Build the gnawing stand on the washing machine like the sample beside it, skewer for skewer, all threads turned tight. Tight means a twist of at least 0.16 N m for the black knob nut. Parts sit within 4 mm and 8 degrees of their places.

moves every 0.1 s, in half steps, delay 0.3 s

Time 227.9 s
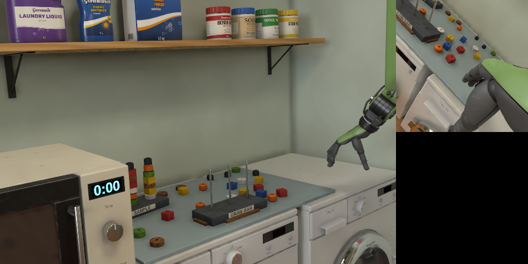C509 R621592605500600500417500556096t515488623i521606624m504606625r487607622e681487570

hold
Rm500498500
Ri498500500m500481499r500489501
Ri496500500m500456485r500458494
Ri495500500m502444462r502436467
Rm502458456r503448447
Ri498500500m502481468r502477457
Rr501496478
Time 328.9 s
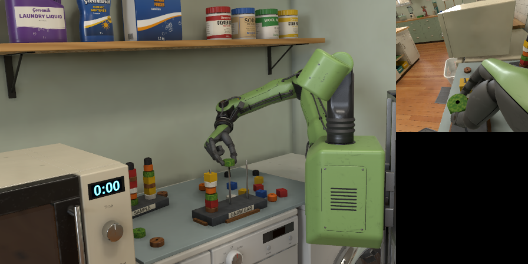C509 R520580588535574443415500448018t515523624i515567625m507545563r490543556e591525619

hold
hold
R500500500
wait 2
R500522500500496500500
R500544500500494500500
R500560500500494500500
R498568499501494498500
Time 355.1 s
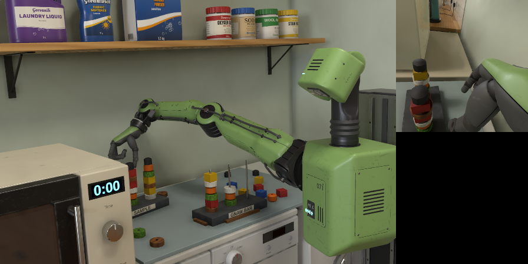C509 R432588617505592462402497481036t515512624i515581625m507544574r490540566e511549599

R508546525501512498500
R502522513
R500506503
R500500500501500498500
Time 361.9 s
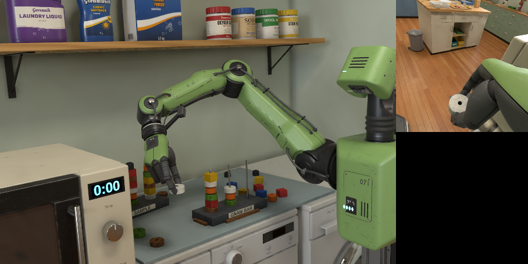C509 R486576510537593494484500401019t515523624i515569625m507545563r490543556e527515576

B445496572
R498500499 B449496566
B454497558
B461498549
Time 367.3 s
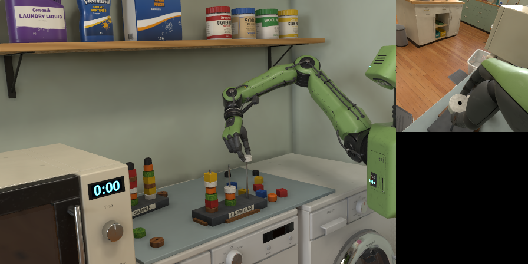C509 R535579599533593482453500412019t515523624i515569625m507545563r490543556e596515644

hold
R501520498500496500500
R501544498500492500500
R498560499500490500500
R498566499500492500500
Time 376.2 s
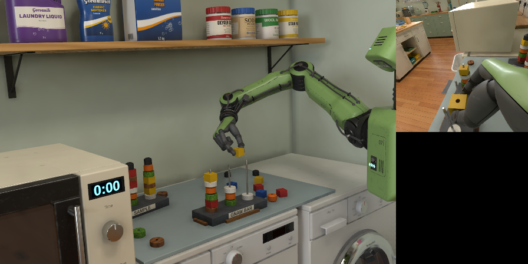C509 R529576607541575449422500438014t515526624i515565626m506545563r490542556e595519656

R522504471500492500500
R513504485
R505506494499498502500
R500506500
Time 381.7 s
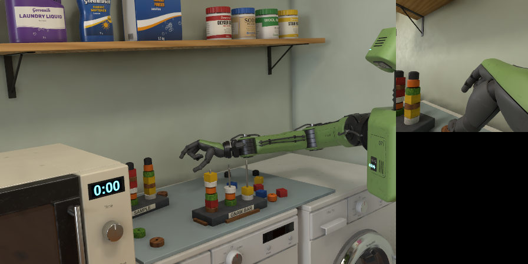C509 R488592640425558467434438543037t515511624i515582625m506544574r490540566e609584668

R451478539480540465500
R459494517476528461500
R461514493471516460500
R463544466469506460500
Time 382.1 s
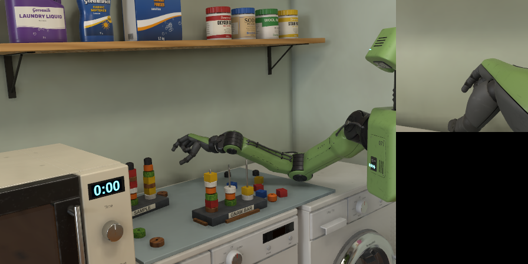C509 R477588655421561502458444571037t515511624i515582625m506544574r490540566e588605648

R467566443469502463500
R474572438475498471500
R483566443481498479500
R491554455488498487500
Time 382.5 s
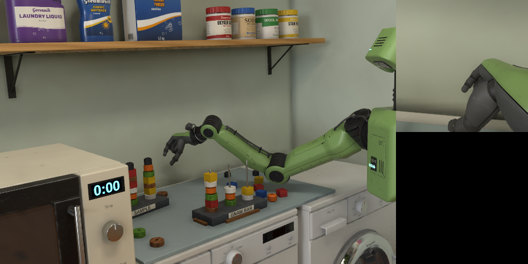C509 R467592655446584497458476588037t515511624i515582625m506544574r490540566e566599631

R492538467491498492500
R496518480
R500504494
hold
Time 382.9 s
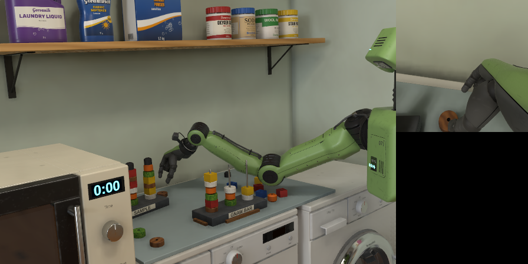C509 R464607642461591483455497589037t515511624i515582625m506544574r490540566e560598621

hold
hold
hold
R496520499t500505500i500495500
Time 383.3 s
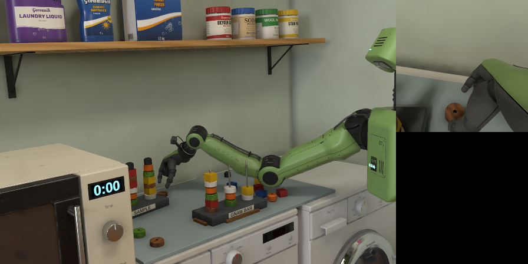C509 R463609639463591481454500589037t515511624i515582625m506544574r490540566e559599620

R493538496500498500500
R494544495i500495500
R497536497t500504500i500495500
R500520500t500504500i500495500
Ri500495500
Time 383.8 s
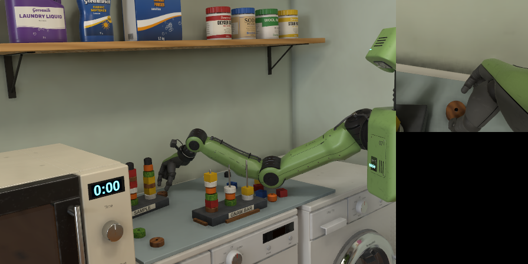C509 R463612639463591481454500589034t515513624i515580625m506544574r490540566e560600619

Rt500504500i500495500
Rt500504500i500496500
Rt500504500i500495500
Rt501505499i501495499
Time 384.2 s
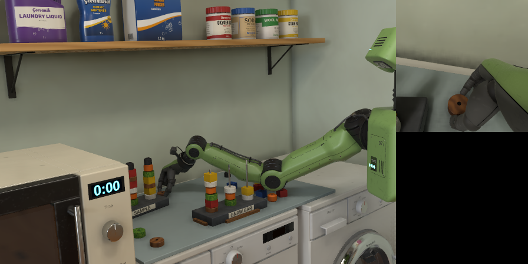C509 R462619639463591481453500589026t515518624i515574625m506544574r490540566e561602619

Rt501510498i502490498m500500497r500500497
Rt501515497i502485496
Rm500500497r500500497
Rt501516497i501485496m500500497r500500497
Rm500500497r500500497
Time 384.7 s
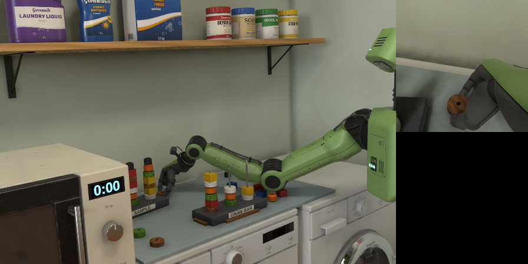C509 R462618639463591481453500589022t515521624i516570625m506544573r490540565e561602619

Rm500500497
R500484500t501516496i502484496m500500497r500500497
R502458501t500506499i500495500m500500497
R505434515505500504500t500504499i500496500m500500497r500501497
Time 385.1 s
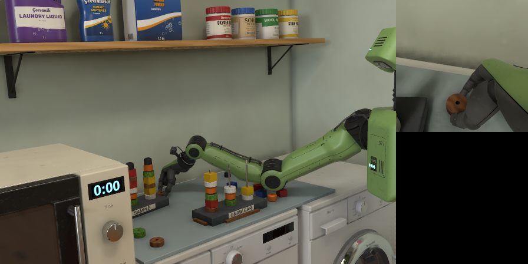C509 R462618639463591481453500589020t515522624i515569625m506544569r490540562e561602619

R508436525508500507500t499494504i499507504m500500508r500500507
R506466518t499495503i499505503
R500492506502500501500t499497503i499503503
R498502499t500504501i500498501
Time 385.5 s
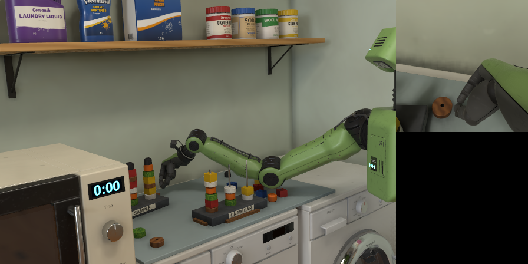C509 R462613640463591481453499589000t516538621i517554622m507544565r490540558e560599620

Rt500505500i500496500r500500501
Rt500506500i501494500
R497500497499500502500t500494500i499506500
R491506489496502505500t500484500i499516500
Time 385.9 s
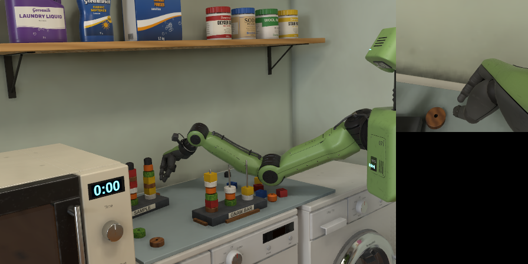C509 R463606643460590484454495588001t515535625i516558626m507544574r490540565e560598622

R484510481491504508500t500476500i499524499
R481514476489504509500t500479500i500522500
R480512477489504509500
R483512480492504509500i500506500
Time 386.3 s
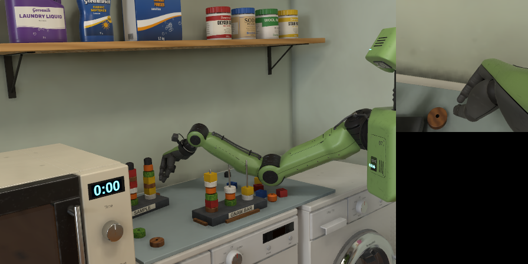C509 R462606642459590483454496589005t515533625i516561626m507544574r490540566e560598621

R487508484493502508500
hold
hold
hold
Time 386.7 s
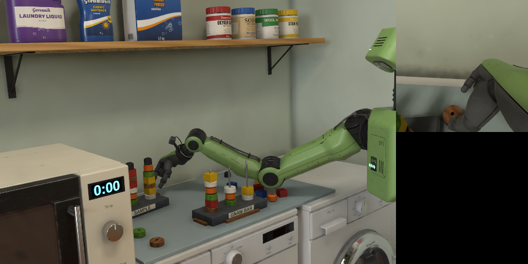C509 R458609637452585478457499590036t515512625i515582626m507544574r490540566e559599618

R496520499t500506500i500496500
R491538498500498500500
R493544496t500506500i500495500
R497534500t500504500i500495500
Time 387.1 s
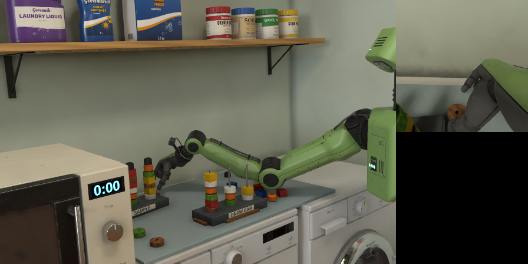C509 R457610636451584477458500591037t515512625i515582626m507544574r490540566e559600618

R500520500t500504500i500495500
Rt500504500i500495500
R500498500t500504500i500494500
Rt500505500i500494500
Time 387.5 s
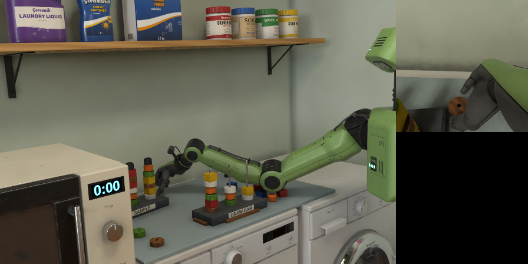C509 R455618636451584476457500590028t515518625i515577626m507544574r490540566e560602617

Rt500501500i500498500
Rt500505499i500495499m500500499r500500499
Rm500500497r500500497
Rt500511497i501490497
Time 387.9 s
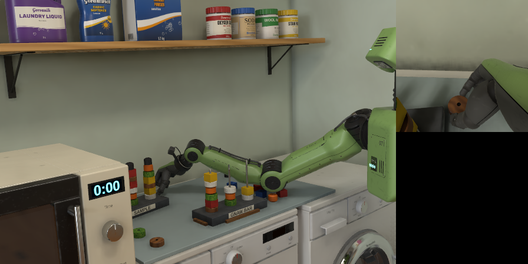C509 R456617636451584476457500590022t515521625i515572626m507544574r490540566e560602617

Rt501517496i502484496m500500497r500500497
Rt501517496i502483496m500500497r500500497
Rt501518496i502483496m500500497
Rm500500497r500500497
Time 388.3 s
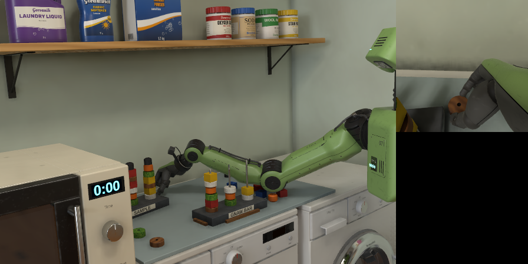C509 R456617636451584476457500590021t515522625i515571626m507544572r490540564e560602617

Rm500500497r500500497
Rm500500497
Rm500500497r500501498
R499502502500500500500i502487496
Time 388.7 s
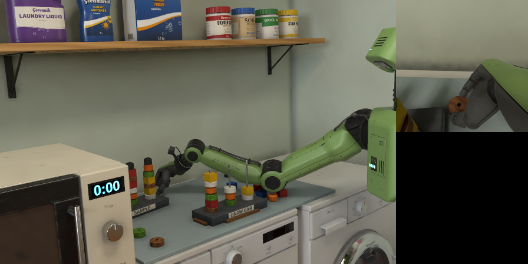C509 R456617636451584476457500590018t515524624i515570625m507544568r490540560e560602617

Rt500513496i502486496m500501498r500501499
hold
R500502500r500501499
R500500500
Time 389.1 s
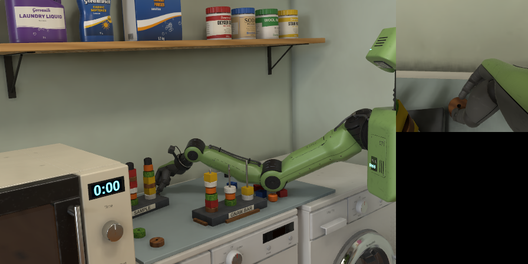C509 R456617636451584477457500590010t516529624i516565624m507544564r490541558e560602617

hold
hold
hold
hold
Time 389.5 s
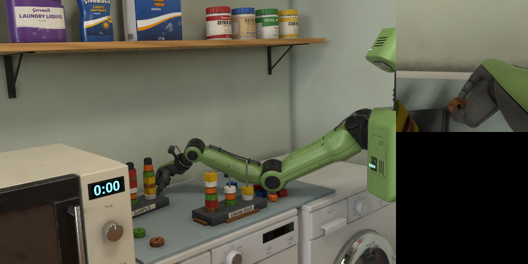C509 R455617636451584476457500590011t516529624i516564625m507545563r490542557e560602617

R500504500t500510497i501489497
R500508500t500499500i500501500m500499504r500499504
R500510500t499487501i499513501m500499508r500499505
R500506500t499482501i499518501m499500508r500499505
R500492500t499480501i499520501m499500507r500499506
R500470500t499487500i500509500r500499505
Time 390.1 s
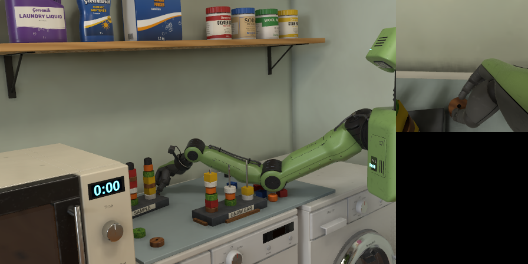C509 R455617636450583476457500590011t516529623i516564625m507545564r490542557e560602617

R506462502500502500500t500497500i500502500
R509470502
R506484502500502500500
hold
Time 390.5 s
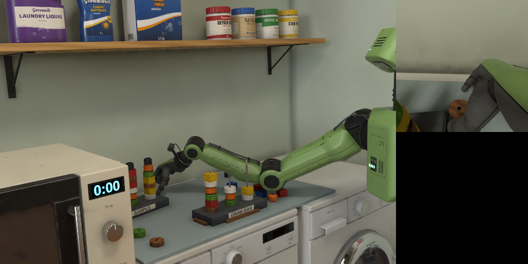C509 R456613636451584477457500590040t515509624i515584626m506544574r490540565e560601617

Rt500501500
hold
R501502498t500505500i500497500
R497518497500498500500i500496500
R493534496t500504500
R493538496500498500500t500504500i500495500
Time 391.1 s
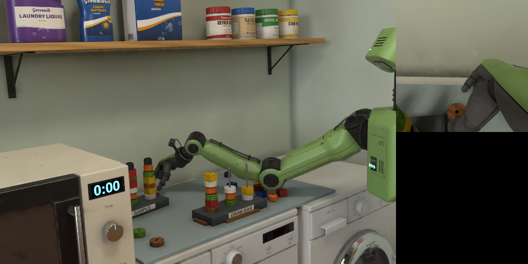C509 R457611636450584477458500591037t515511624i515583626m506544574r490540566e560600618

R497532497t500504500i500495500
R501518498i500494500
Rt500504500i500493500
Rt500504500i500493500
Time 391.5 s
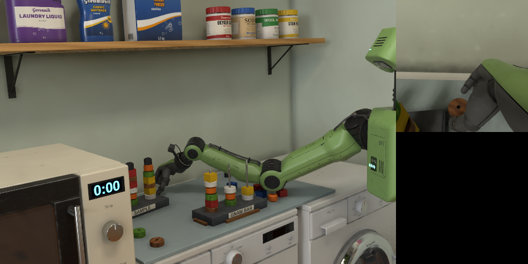C509 R456615636451584477457500590031t515515624i515579626m506544574r490540566e560602617

Rt500504500i500493500
Rt500504500i500493500
Rt500501500i500496499
R497504503500500500500t500507499i501492498m500500499r500500499
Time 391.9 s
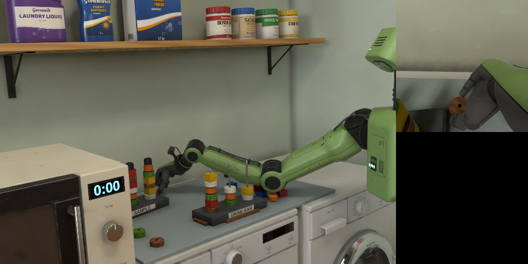C509 R455617636450583477457499590022t515520625i515571626m506544574r490540566e560602617

Rt500511498i501489497m500500497r500500497
Rt500508498i500494498
Rt500507499i500494499m500500497r500500497
Rt499506499m500500497r500500497
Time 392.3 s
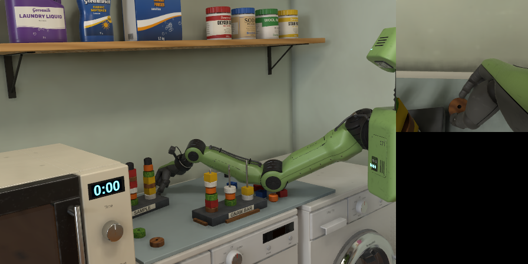C509 R456617636450583477457499590019t515522625i516566626m506544574r490540566e561602617

Rt500507498i501493498
Rt500508498i501492498m500500497r500501498
R500508500500500500500t500510498i501491497m500500497r500501498
Ri502490497
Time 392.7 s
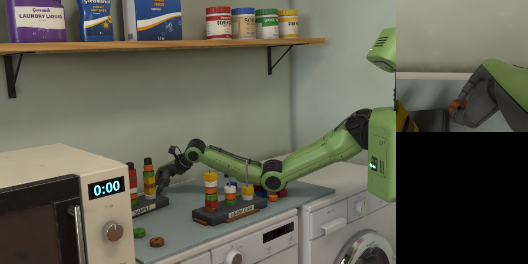C509 R455616636449583477457499590011t516527624i516562625m506544570r490540562e561602618

Rt500512497i502489496m500500498r500501498
R499502502500500500500m500501498r500501498
Rm500501498r500501498
R499502502500500500500m500501498r499501498
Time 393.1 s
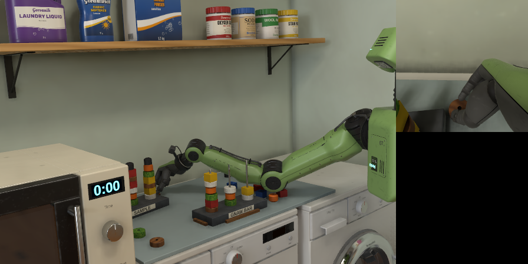C509 R455616636449583477457499590011t516527624i516561625m506544566r490541559e561602618

hold
R499502502
Rt500508498i500492498m500500499r500500499
R499502502t500505499i500495499
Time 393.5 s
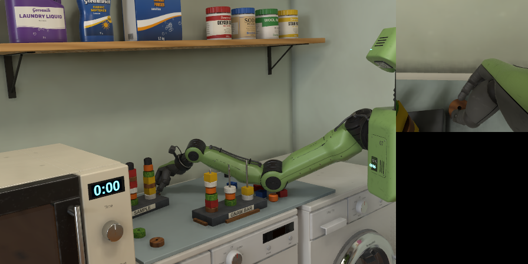C509 R455616636449583477457499590011t515527624i516561625m506545564r490542557e561602618

hold
Rm500500501r500500501
hold
hold
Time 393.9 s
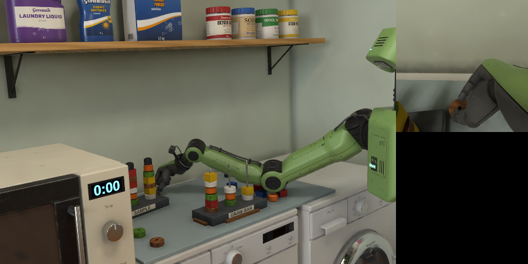C509 R455616636449583477457499590012t515527624i515562625m506545563r489543556e561602618

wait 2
R500496500500500500500e500494500
R500482500e500478500
R500462500e500462500
R501450498e498454499
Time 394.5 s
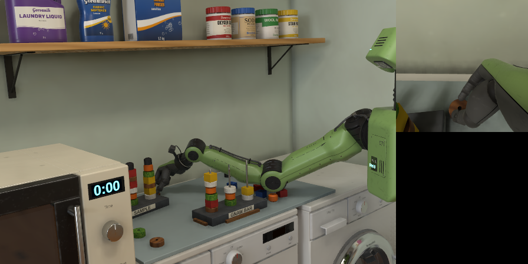C509 R455616636449583477457499590012t515527624i516561625m506545563r489543557e561602618

R501446498e497452500
R500450500e497454500
R500458500e500458500
R500458500e500458500
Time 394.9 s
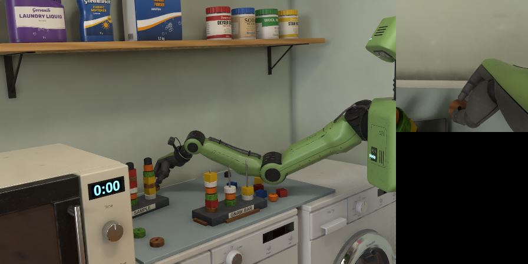C509 R455607636449583477457499590012t515527624i516561625m506545563r489543557e561595618

R500460500e500458500
R500458500e500458500
R500464500e500460500
R500474500e503466500
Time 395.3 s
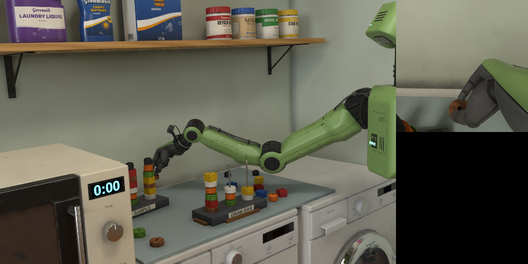C509 R455598636449583477457499590012t515527624i516561625m506545563r489543557e560586618

hold
R501500498
hold
hold
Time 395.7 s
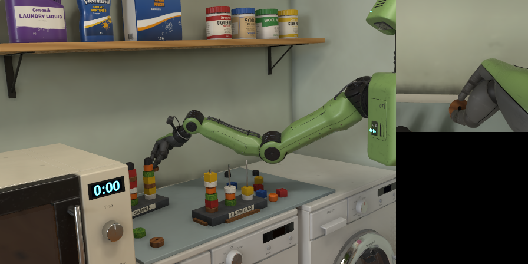C509 R455590636449583477457499590012t515527624i516561625m506545563r489543557e561577618

hold
R510514501498502499500
R519534503498506499500
R522548505
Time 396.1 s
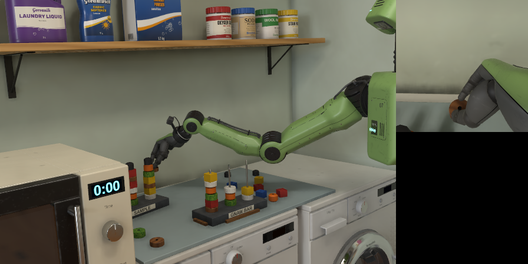C509 R455591636449583477457499590012t515527624i516561625m506545563r489543557e561577618

R519550506
R516554503500502500500
R510556501
R504556501500498500500
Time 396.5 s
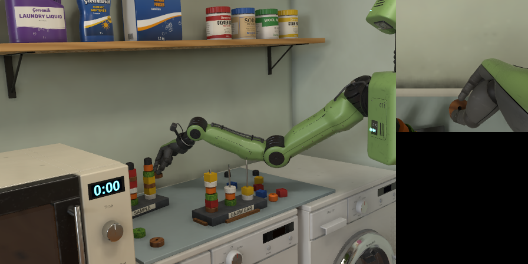C509 R458597637448583477459500591012t515527624i516561625m506545563r489543557e564581619

R500552500
R500540500500498500500
R501528498500498500500
R501516498
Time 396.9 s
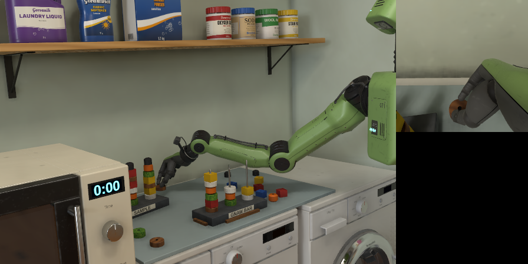C509 R461611637449583477459500591012t515527624i516561625m506545563r489543557e568586619

hold
hold
hold
Rt500503499i500498499m500499501
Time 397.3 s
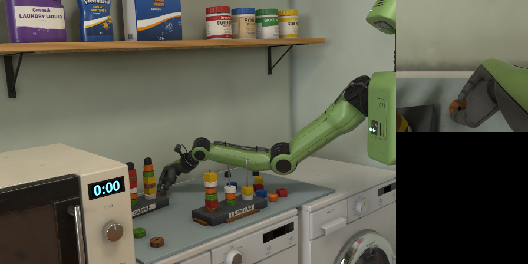C509 R461616637449583476458500591012t515527624i516561625m506545563r489543557e569587619

R500498500t500495500i500507500m500499505r500498504
Rt500487500i500517500m500498506r501497507
R500498500t500484501i500520501m500499508r500499507
Rr500499506
R500498500m500501505
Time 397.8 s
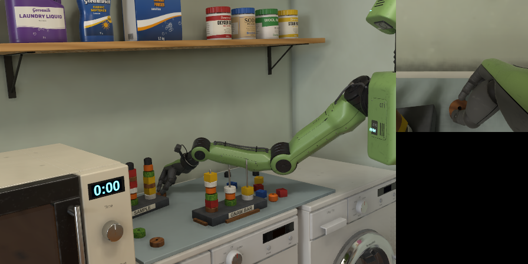C509 R461616637449583476458500591012t515527624i516562625m506544565r489542557e569587619

hold
hold
hold
hold
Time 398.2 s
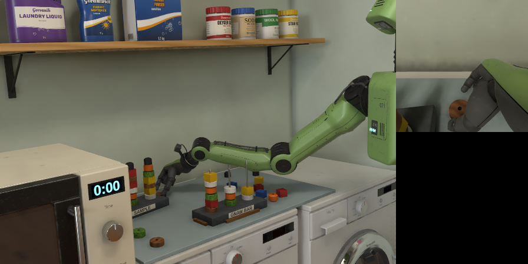C509 R460616637449583476458500591037t515511625i516582626m506544574r490540566e569587619

R501502498t500506500i500496500
R501504498
R501506498t500506500i500495500
R501506498t500504500i500495500
R501506498t500504500i500494500
R501504498t500504500i500494500
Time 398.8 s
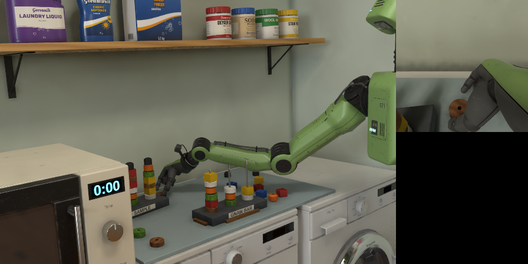C509 R461616637449583476458500591034t515513625i516580626m506544575r490540566e570588619

R501504498t500505500i500494500
R501504498t499505500i499494500
R501506498t499506500i499494500
R501508498t500504499i500495499m500500499
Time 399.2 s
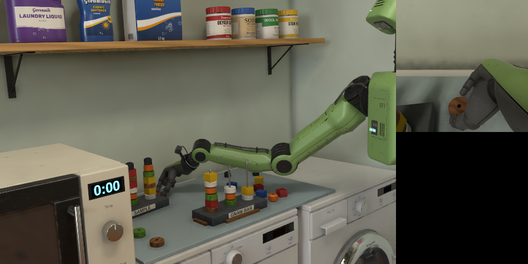C509 R461617637449583476458500591025t515519625i516574626m506544575r490540566e570588619

Rt501510497i502488497m500500497r500501498
Rt501517495i503482494r500500497
R501502498t500518495i502482494m500500497
Rt500518496i502482495m500500497r500500497
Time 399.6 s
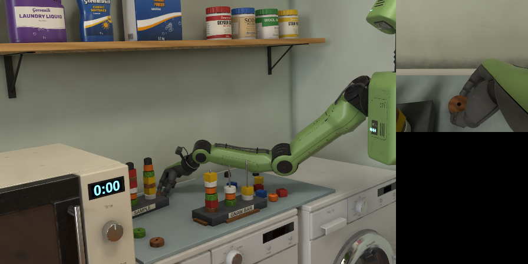C509 R461618637449582476458500591020t515523625i515570626m506544574r490540566e570588619

R501496498m500500497r500500497
R503478500502500501500m500500497
R508456499503500505500m500500497r500501497
R526452494508494518500
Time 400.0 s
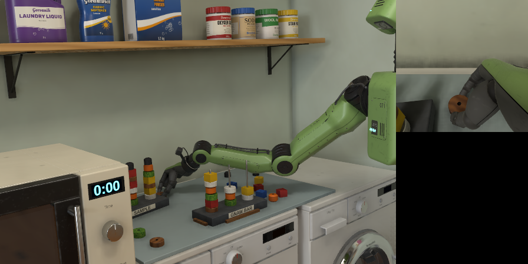C509 R461618637449582476458500591018t516523624i515569625m506544571r490540563e570589619

R547462488516486530500t502518496m500500497r500501497
R572472483521474539500
R591474480522464545500m500500497r500501498
R602474477519456543500
